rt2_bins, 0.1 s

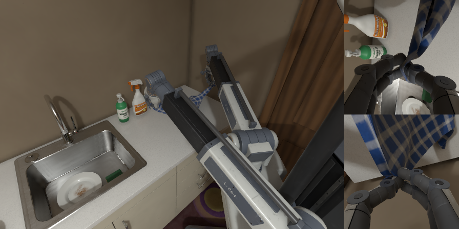R 131 -801 1113, -14 -18 -97, 56 -83 7, 0, tips 0 -5 143, 12 2 146, -12 5 147. L 488 -409 1185, 23 -55 -80, -63 54 -56, 0, tips 0 7 144, 12 -2 146, -12 -2 146. Camera 323 340 1675, 6 -80 -60, -100 -7 -1

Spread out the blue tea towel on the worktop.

0 119 138 141 126 134 127 255 128 128 128 128 128 128 128 128 128 119 140 138 126 133 126 255 128 128 128 128 128 128 128 128 128
